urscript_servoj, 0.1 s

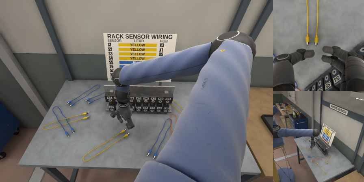R joints 96 37 -122 109 -62 -5 125, 686 -202 61, 0 0 -100, 82 57 0, 20, tips 0 -23 158, 15 20 160, -15 20 160. Torso joints 847. Base. Camera 157 -264 853, 72 -1 -70, -2 -100 0
servoj([1.6669, 0.6378, -2.1255, 1.8991, -1.0793, -0.0832, 2.1804])
rq_move(221)
set_thumb([0.000, -0.023, 0.158])
set_index([0.015, 0.020, 0.160])
set_middle([-0.015, 0.020, 0.160])
set_torso([0.847])
set_base([0.000, 0.000, 0.0000])

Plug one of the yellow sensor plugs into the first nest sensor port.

rq_move(217)
set_index([0.015, 0.022, 0.160])
set_middle([-0.015, 0.022, 0.160])
